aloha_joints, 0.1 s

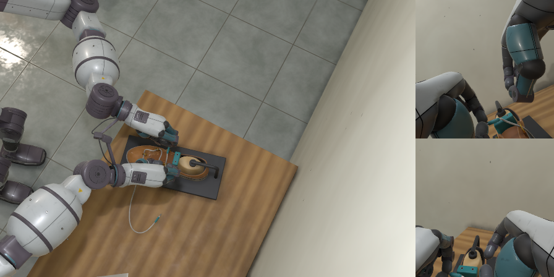R joints 113 52 -101 114 24 -44 114, 797 -89 155, 29 51 -81, 96 -20 21, 3, tips 24 42 133, 27 75 135, 9 54 93. L joints 68 29 -55 114 -10 -67 63, 796 -10 132, 58 -11 -80, -80 6 -59, 0, tips 24 -49 133, 28 -65 135, 9 -56 79. Torso joints 431. Base. Camera 935 -516 1613, -2 35 -94, 98 19 5
[1.190, 0.498, -0.966, 1.986, -0.169, -1.169, 1.104, 0.00, 0.024, -0.049, 0.133, 0.028, -0.065, 0.135, 0.009, -0.056, 0.079, 1.968, 0.904, -1.759, 1.984, 0.414, -0.770, 1.987, 0.02, 0.024, 0.042, 0.133, 0.027, 0.075, 0.135, 0.009, 0.054, 0.093, 0.431, 0.000, 0.000, 0.000]

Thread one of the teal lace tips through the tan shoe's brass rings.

[1.193, 0.501, -0.900, 1.988, -0.050, -1.147, 1.154, 0.00, 0.025, -0.057, 0.129, 0.029, -0.058, 0.131, 0.009, -0.056, 0.079, 2.028, 0.869, -1.778, 1.984, 0.503, -0.833, 1.941, 0.02, 0.024, 0.041, 0.133, 0.027, 0.076, 0.135, 0.008, 0.054, 0.093, 0.431, 0.000, 0.000, 0.000]
